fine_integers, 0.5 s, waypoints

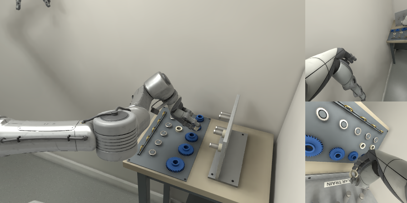R 800 -286 102, 53 -72 -45, 24 63 -73, 21, tips 15 32 134, 26 70 135, 7 68 135, -11 47 60. L 396 405 450, 0 0 -100, -100 0 0, 104, tips 9 10 133, 25 -112 135, 6 -113 135, -11 -113 131. Base. Camera 280 -862 758, 40 71 -58, 87 -49 0
79990,-28581,10156,-310,22489,-11296,2128,1547,3162,13383,2562,7023,13540,711,6797,13512,-1086,4670,6022,39588,40480,45045,22202,-22184,-13,10370,876,996,13308,2490,-11243,13486,646,-11258,13531,-1139,-11326,13128,0,0,0

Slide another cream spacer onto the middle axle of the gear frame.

82234,-31783,11693,-248,17865,-14390,583,1647,5113,12784,2429,5826,13242,615,6048,13213,-1084,4608,6058,39589,40470,45045,22211,-22195,-9,10370,877,989,13310,2491,-11246,13485,646,-11256,13531,-1139,-11326,13128,-1,0,0
